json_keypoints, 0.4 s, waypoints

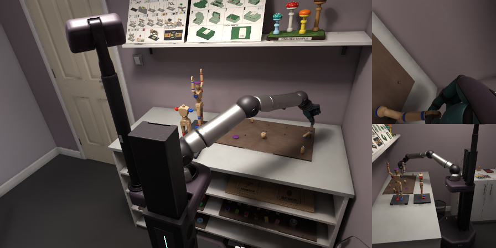R 694 -517 125, 2 -41 -91, 99 -13 8, 0, tips 14 39 124, 17 57 125, 7 45 63, -10 43 56, -22 41 51. Base. Camera -644 -398 859, 77 39 -50, 39 -91 -10
{"arm": {"points": [691.7, -467.2, 234.3, 683.9, -515.4, 124.2, 703.7, -517.9, 125.7], "thumb": [13.9, 39.5, 124.3], "index": [16.6, 57.3, 125.4], "middle": [6.7, 45.4, 62.9], "ring": [-10.3, 42.7, 56.1], "little": [-22.1, 41.4, 50.7]}, "base": [0.0, 0.0, 0.000]}

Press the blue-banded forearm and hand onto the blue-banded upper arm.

{"arm": {"points": [689.5, -466.9, 214.3, 681.2, -514.7, 104.1, 700.9, -517.2, 105.5], "thumb": [16.2, 49.5, 121.3], "index": [18.0, 47.0, 122.0], "middle": [6.7, 45.4, 62.8], "ring": [-10.4, 42.9, 56.0], "little": [-21.8, 41.4, 50.5]}, "base": [-0.1, 0.1, 0.000]}
